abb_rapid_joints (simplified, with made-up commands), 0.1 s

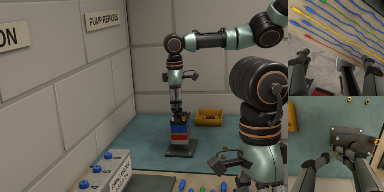R joints 15 34 72 33 -90 -81, 481 -487 139, 0 0 -100, 32 95 0, 2, tips 0 -12 145, 12 7 146, -12 6 146. L joints 24 0 77 0 -101 90, 545 237 162, 0 0 -100, 0 -100 0, 126, tips 0 75 145, 12 -74 147, -12 -74 147. Torso joints 897. Base. Camera 789 687 521, -15 -95 -26, -98 18 -8
T_ROB_R: MoveAbsJ [15.4,33.9,72.1,32.6,-90.3,-80.9], v10, fine, tool0;
T_ROB_R: g_MoveTo 1.6;
T_ROB_R: Set_thumb [0.0,-12.4,144.8];
T_ROB_R: Set_index [11.5,6.8,145.7];
T_ROB_R: Set_middle [-11.5,5.9,145.9];
T_ROB_L: MoveAbsJ [23.9,-0.1,77.3,-0.1,-101.2,90.0], v10, fine, tool0;
T_ROB_L: g_MoveTo 126.1;
T_ROB_L: Set_thumb [0.0,75.1,145.4];
T_ROB_L: Set_index [11.5,-74.1,146.5];
T_ROB_L: Set_middle [-11.5,-74.1,146.5];
Set_torso [897.1];
Set_base [0.0,0.0,0.0];

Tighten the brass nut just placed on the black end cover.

T_ROB_R: MoveAbsJ [15.3,34.0,72.4,32.7,-90.4,-52.3], v20, fine, tool0;
T_ROB_R: g_MoveTo 0.6;
T_ROB_R: Set_thumb [0.0,-0.5,139.5];
T_ROB_R: Set_index [11.5,0.5,142.7];
T_ROB_R: Set_middle [-11.5,-3.1,141.9];
T_ROB_L: MoveAbsJ [23.9,0.0,77.4,-0.1,-101.3,90.0], v10, fine, tool0;
Set_base [0.0,-0.1,0.0];
